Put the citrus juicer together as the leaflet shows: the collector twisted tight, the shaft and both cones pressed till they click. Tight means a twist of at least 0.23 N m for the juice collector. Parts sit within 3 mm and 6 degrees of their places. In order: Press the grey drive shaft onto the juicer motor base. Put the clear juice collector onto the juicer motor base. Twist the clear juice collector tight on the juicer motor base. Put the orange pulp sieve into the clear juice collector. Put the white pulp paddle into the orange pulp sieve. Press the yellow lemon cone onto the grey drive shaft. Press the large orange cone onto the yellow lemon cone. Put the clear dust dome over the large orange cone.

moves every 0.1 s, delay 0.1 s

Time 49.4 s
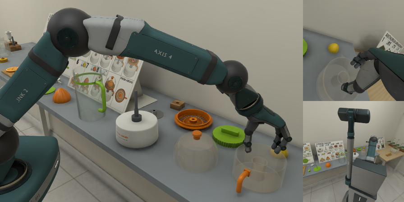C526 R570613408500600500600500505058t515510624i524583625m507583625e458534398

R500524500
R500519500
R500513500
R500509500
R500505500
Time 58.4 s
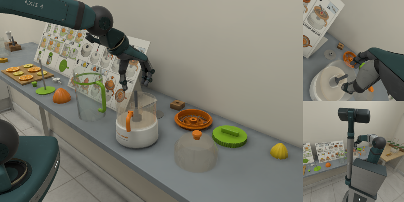C526 R484586458500600500582500558057t515511624i524583625m507583625e393513389

R501496495500501500500t500512500i500488500m500488500
R502493489500503500500
R503498480500505500500t500512500i500488500m500488500
R504506473500507500500t500510500i500487500m500488500
R505512469500508500500t500510500i500488500m500488500
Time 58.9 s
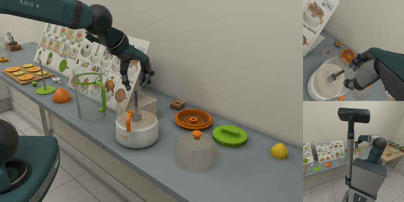C526 R485586451500600500585500552030t515524625i524569626m507568625e389514387

R506514468500508500500t500510500i499488500m500488500
R506515469500508500500t500510500i499494500m500494500
R507516470499508500500t500504500i500496500m500496500
R506515475499507500500t500505500
R503514482500505500500t501504499i500497499m500497499
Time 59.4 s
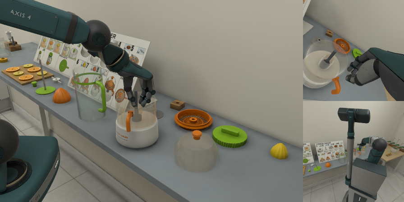C526 R488594437499600500592500539007t515535625i524557626m507557626e386514388

R500517489t500501500i500499500m500499500
R498519494t500501500
R495519497i500501500m500501500
R492516497
R493509498500499500500
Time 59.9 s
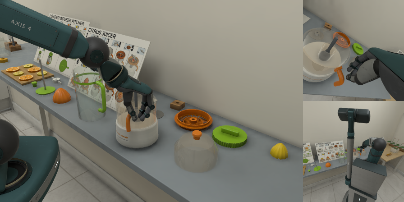C526 R486603434500600500593500537004t515537625i524556625m507556625e386514389

R496503499
hold
hold
hold
R501500501 B499500499
R504500502 B496500496
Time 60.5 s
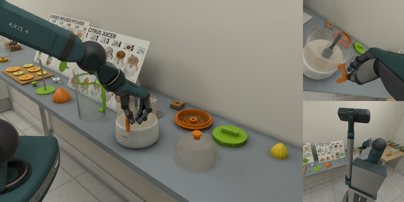C526 R485604433500600500593500538004t515538625i524556625m507556625e386514389

R506500502500499500500 B493500493
R508500502 B490500490
R509500502 B490500490
R507500503500499500500 B491500491
R503500503
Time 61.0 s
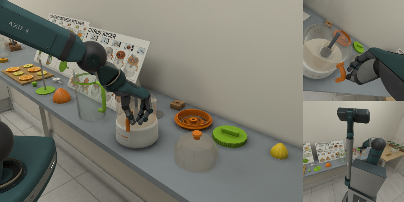C526 R486604432500600499593500536004t515538625i524556625m507556625e386513391

R500499504500499500500
R499500504500499500500
R499500504500499500500
hold
hold
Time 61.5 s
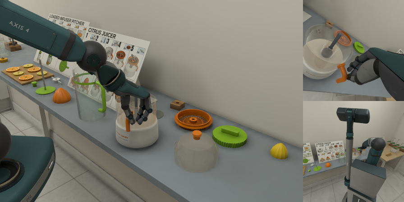C526 R485604433500600499593501537004t515538625i524556625m507556625e386513391

hold
R497503500498500507500
R495507499495500513500
R493509499494500515500
R491507499495500514500
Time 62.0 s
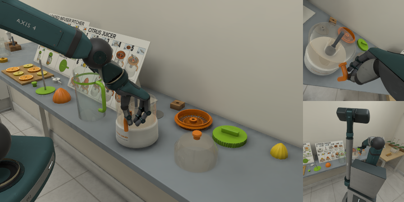C526 R483606433485599494592516537004t515538624i524556625m507556625e391513392

R489505498496500511500
R488504498497499508500
R484502499498498504500
R479500501499497501500
R476500504500496500500
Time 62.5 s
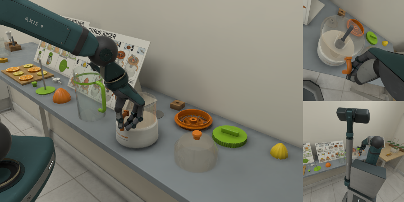C526 R475608432474596489588528538004t515538624i524557625m507556625e390513392

R474500507500495500500
R475500511500493500500
R476500515500492500500
R478500520500491501500
R481500524500490501500
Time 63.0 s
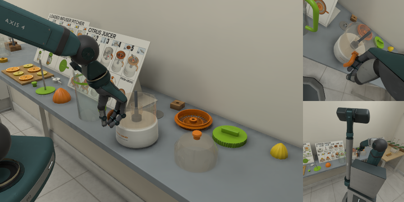C526 R462608438476596485582528549004t515538624i524557625m507556625e383514387

R483500526500490500500
R485500526500490500500
R490500525500492500500m500502501
R494500523500494501500
R497499519500495501500m500503501
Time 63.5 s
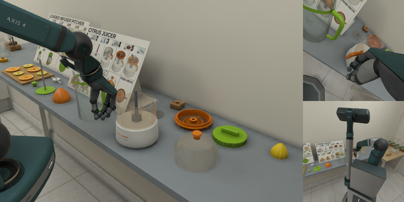C526 R456608449478596482574528561003t515538624i524557625m506554625e386514386

R499500515500496500500m500504501
R499500512500497500500
R499500511
Rm501504501
R501500505500499500500
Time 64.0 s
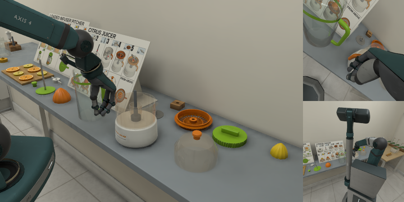C526 R455608454479596481571528565003t515538625i524556625m506555625e389513388

hold
R502500502m500504501
Rm500504501
R502499501
R502496495500502501500m500504501
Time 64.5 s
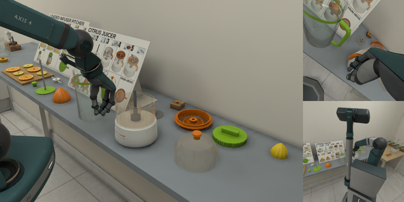C526 R455608454480596481570528565004t515538625i524556625m506556625e389513388

R503491490500503501500m500504501
R503480489500503500500
R503469493500502500500
R504467499m500501500
R505470506m500498499
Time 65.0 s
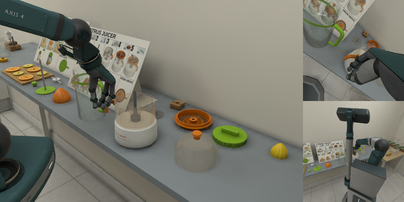C526 R456597451479596481572528563006t515538625i524556625m506560626e384514384

R511476517500499500500m500497499
R519482527501497499500
R528489534501497498500m500498500
R534493537502499498500
R539497537503500497500
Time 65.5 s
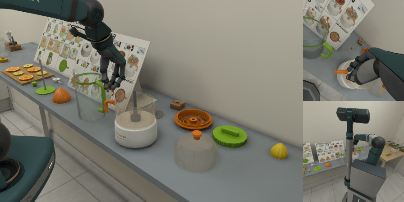C526 R467588465481596482571526565004t515538625i524556625m506557625e395512394

R543501534504501496500
R546504529505502495500
R549506526505503495500
R550509522505504494500
R552512517505504494500
